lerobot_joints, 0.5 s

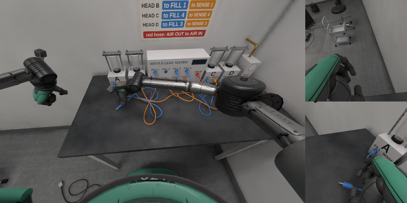R joints 76 9 -93 79 61 -42 46, 476 182 893, -18 23 -96, 79 61 0, 13, tips 17 27 106, 17 67 107, 7 43 74, -10 41 66, -21 39 60. L joints 90 80 -98 113 52 -93 153, 451 458 968, 40 1 -91, 33 -93 14, 13, tips 17 -27 106, 17 -67 108, 6 -43 74, -10 -41 66, -21 -39 60. Torso joints 302. Base. Head 0 47. Camera 109 0 1352, 63 0 -78, 0 -100 0
{"right_j1.pos": 76.2, "right_j2.pos": 8.9, "right_j3.pos": -92.9, "right_j4.pos": 79.0, "right_j5.pos": 61.2, "right_j6.pos": -42.3, "right_j7.pos": 46.2, "right_grip.pos": 14, "right_thumb_x.pos": 17.2, "right_thumb_y.pos": 27.2, "right_thumb_z.pos": 106.1, "right_index_x.pos": 17.3, "right_index_y.pos": 67.0, "right_index_z.pos": 107.3, "right_middle_x.pos": 6.7, "right_middle_y.pos": 43.4, "right_middle_z.pos": 74.2, "right_ring_x.pos": -9.8, "right_ring_y.pos": 40.5, "right_ring_z.pos": 66.0, "right_little_x.pos": -21.4, "right_little_y.pos": 39.0, "right_little_z.pos": 59.7, "left_j1.pos": 90.4, "left_j2.pos": 80.4, "left_j3.pos": -97.6, "left_j4.pos": 112.9, "left_j5.pos": 52.1, "left_j6.pos": -93.3, "left_j7.pos": 153.2, "left_grip.pos": 14, "left_thumb_x.pos": 17.4, "left_thumb_y.pos": -27.0, "left_thumb_z.pos": 105.9, "left_index_x.pos": 17.4, "left_index_y.pos": -66.9, "left_index_z.pos": 107.7, "left_middle_x.pos": 6.5, "left_middle_y.pos": -43.2, "left_middle_z.pos": 74.0, "left_ring_x.pos": -9.7, "left_ring_y.pos": -40.7, "left_ring_z.pos": 66.3, "left_little_x.pos": -21.1, "left_little_y.pos": -39.4, "left_little_z.pos": 59.5, "t1.pos": 302.0, "forward.pos": 0.0, "left.pos": 0.0, "turn_left.pos": 0.0, "pan.pos": 0.1, "tilt.pos": 47.0}

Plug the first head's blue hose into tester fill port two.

{"right_j1.pos": 73.7, "right_j2.pos": 5.3, "right_j3.pos": -96.2, "right_j4.pos": 75.7, "right_j5.pos": 52.9, "right_j6.pos": -41.9, "right_j7.pos": 50.0, "right_grip.pos": 13, "right_thumb_x.pos": 17.2, "right_thumb_y.pos": 27.2, "right_thumb_z.pos": 106.1, "right_index_x.pos": 16.9, "right_index_y.pos": 67.2, "right_index_z.pos": 107.1, "right_middle_x.pos": 6.7, "right_middle_y.pos": 43.4, "right_middle_z.pos": 74.4, "right_ring_x.pos": -9.8, "right_ring_y.pos": 40.5, "right_ring_z.pos": 66.0, "right_little_x.pos": -21.2, "right_little_y.pos": 39.1, "right_little_z.pos": 59.8, "left_j1.pos": 90.4, "left_j2.pos": 80.5, "left_j3.pos": -97.5, "left_j4.pos": 112.9, "left_j5.pos": 52.1, "left_j6.pos": -93.4, "left_j7.pos": 153.2, "left_grip.pos": 14, "left_thumb_x.pos": 16.9, "left_thumb_y.pos": -27.1, "left_thumb_z.pos": 105.7, "left_index_x.pos": 17.4, "left_index_y.pos": -67.4, "left_index_z.pos": 107.9, "left_middle_x.pos": 6.5, "left_middle_y.pos": -43.4, "left_middle_z.pos": 73.6, "left_ring_x.pos": -9.7, "left_ring_y.pos": -40.7, "left_ring_z.pos": 66.3, "left_little_x.pos": -20.8, "left_little_y.pos": -39.5, "left_little_z.pos": 59.1, "t1.pos": 301.6, "forward.pos": 0.0, "left.pos": 0.1, "turn_left.pos": 0.0, "pan.pos": 0.1, "tilt.pos": 47.0}
